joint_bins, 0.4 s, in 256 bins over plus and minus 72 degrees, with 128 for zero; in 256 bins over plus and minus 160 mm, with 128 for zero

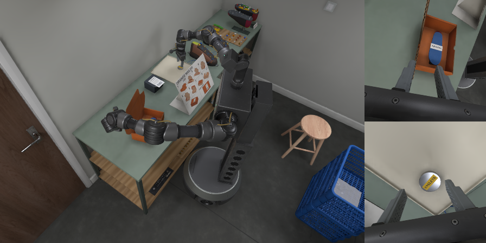R joints 97 60 -124 63 -67 15 -122, 498 -631 73, -1 0 -100, 60 -80 0, 72. L joints 107 29 -125 59 -46 62 -130, 653 236 249, -10 -64 -76, -99 4 10, 36. Torso joints 744. Base. Camera 195 1020 1443, 8 -59 -80, -97 -22 6

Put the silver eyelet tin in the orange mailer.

128 128 127 126 129 129 125 167 128 128 128 128 128 128 128 84 128 128 128 128
